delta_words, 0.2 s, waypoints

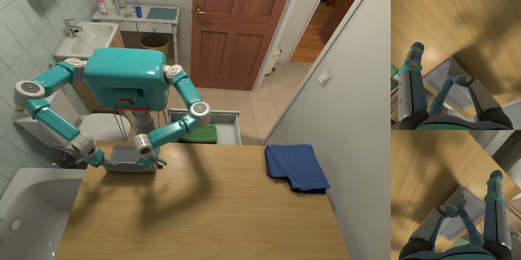R -444 916 408, 0 100 1, 15 -1 99, 0, tips 0 2 121, 81 0 120, 0 15 121, -75 0 122. L -192 915 403, 0 100 1, 10 1 -99, 0, tips 0 -2 121, 76 0 121, 0 -16 121, -75 0 122. Base. Camera 1881, 4 82 57, 100 -4 0

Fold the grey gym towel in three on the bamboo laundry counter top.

R right 1 away 41 tipnear 1 ccw 13 close 1t500521481i505500497m500467476r500500500 L right 1 away 40 tipnear 2 cw 14 close 1t500479482i500500500m500534475r500500500 B500500500
